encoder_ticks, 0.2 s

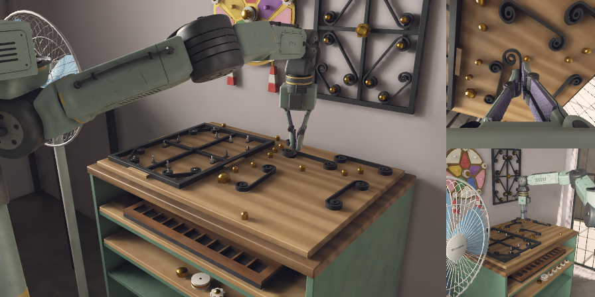R joints 55 111 -106 72 115 -82 168, 806 -213 98, 0 0 -100, 41 -91 0, 3. Torso joints 618. Base. Camera -83 -759 477, 70 62 -36, 66 -75 -2
2675,3310,845,2868,3356,1110,3964,3,618,0,0,2048

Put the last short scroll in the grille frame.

2599,3298,856,2845,3344,1097,3955,0,618,0,0,2048
